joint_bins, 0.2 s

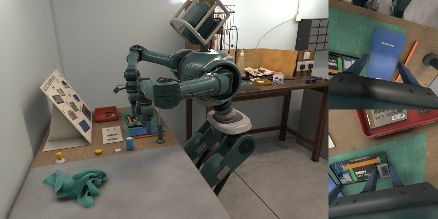R joints 105 36 -109 119 -84 75 -101, 376 -112 20, 1 0 -100, 2 -100 0, 34. L joints 95 34 -98 123 -90 83 -90, 345 87 12, 0 0 -100, -3 100 0, 86. Torso joints 265. Base. Camera 499 1144 480, -21 -92 -33, -97 24 -4

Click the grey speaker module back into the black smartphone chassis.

128 128 128 128 128 128 128 99 128 128 128 128 128 128 128 199 128 128 128 128
